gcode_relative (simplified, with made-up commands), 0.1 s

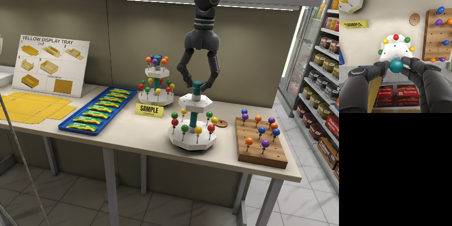R 307 -675 206, 1 0 -100, -50 -87 0, 26, tips 0 -25 176, 15 23 178, -15 24 178. Base. Camera -384 -432 464, 87 -19 -46, -19 -98 5

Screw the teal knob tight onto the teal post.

G91 G1 X0.3 Y-0.3 Z0.4 A0.0 B0.0 C-10.1 S10.7
